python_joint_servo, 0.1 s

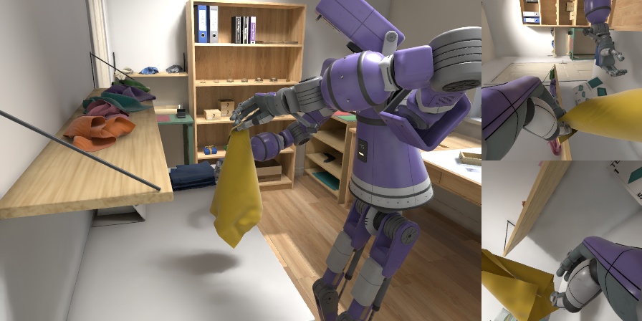R joints 20 44 -24 92 137 -37 -8, 452 -131 1024, -4 100 -7, 100 4 0, 28, tips 15 27 123, 21 69 126, 4 69 125, -13 71 122. L joints 144 52 -134 123 26 -4 23, 484 63 1239, 80 -22 -55, 15 97 -17, 0, tips 16 -39 125, 21 -52 126, 5 -44 123, -13 -47 121. Torso joints 526. Base. Camera 725 930 1460, -26 -91 -33, -96 27 2
right.servo_j([0.350, 0.773, -0.421, 1.604, 2.399, -0.644, -0.148])
right.gripper.move(0.028)
right.move_thumb(0.015, 0.027, 0.123)
right.move_index(0.021, 0.069, 0.126)
right.move_middle(0.004, 0.069, 0.125)
right.move_ring(-0.013, 0.071, 0.122)
left.servo_j([2.516, 0.907, -2.344, 2.149, 0.452, -0.067, 0.407])
left.gripper.move(0.000)
left.move_thumb(0.016, -0.039, 0.125)
left.move_index(0.021, -0.052, 0.126)
left.move_middle(0.005, -0.044, 0.123)
left.move_ring(-0.013, -0.047, 0.121)
torso.move(0.526)
base.move(0.000, 0.000, 0.000)

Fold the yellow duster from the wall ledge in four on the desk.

right.servo_j([0.347, 0.771, -0.427, 1.620, 2.390, -0.619, -0.140])
right.gripper.move(0.032)
right.move_thumb(0.015, 0.023, 0.124)
right.move_index(0.021, 0.070, 0.126)
right.move_middle(0.004, 0.070, 0.126)
left.servo_j([2.538, 0.884, -2.400, 2.071, 0.438, 0.116, 0.388])
left.move_thumb(0.020, -0.075, 0.106)
left.move_index(0.019, -0.029, 0.115)
left.move_middle(0.005, -0.037, 0.119)
left.move_ring(-0.013, -0.048, 0.121)
